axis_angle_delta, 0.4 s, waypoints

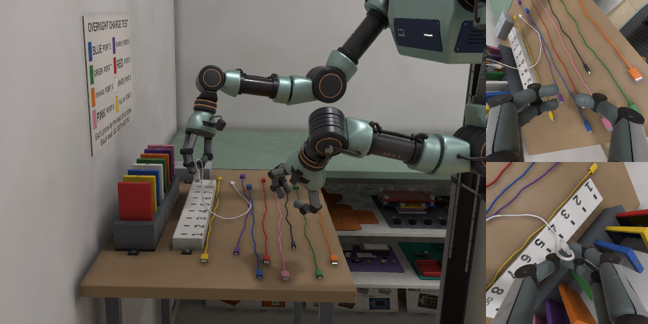R 634 -137 1000, 21 31 -93, 75 55 36, 0, tips 0 -7 144, 12 11 147, -12 -1 145. L 446 125 997, 13 -61 -78, -61 57 -54, 22, tips 0 20 129, 12 -19 131, -12 -19 130. Base. Camera 726 1206 1398, -15 -95 -27, -99 16 1

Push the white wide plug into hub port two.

right position: 0.0 0.0 0.0; thumb: 0.0 1.1 -0.6; index: 0.0 -1.2 -0.5; middle: 0.0 -0.6 -0.3
left position: 0.0 0.0 0.0; gripper: 2.1; thumb: 0.0 0.0 0.0; index: 0.0 0.0 -0.1; middle: 0.0 0.0 0.0
base: -0.6 0.1 10.8
